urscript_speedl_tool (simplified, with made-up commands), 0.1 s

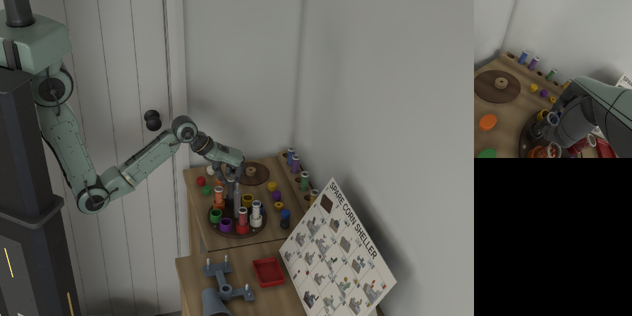R -4 1306 1667, 10 99 1, 99 -10 5, 13, tips 19 33 149, 21 75 150, 8 54 76, -13 52 67. Base. Camera 1415, 1 59 81, 100 -1 0

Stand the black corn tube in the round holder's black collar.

speedl(in_tool([0.000, -0.005, 0.068, 0.00, 0.00, 0.00]), a=5)
rq_move(225)
set_thumb([0.000, 0.000, 0.000])
set_index([0.000, 0.000, 0.000])
set_middle([0.000, 0.000, 0.000])
set_ring([0.000, 0.000, 0.000])
set_base([0.000, 0.000, 0.00])
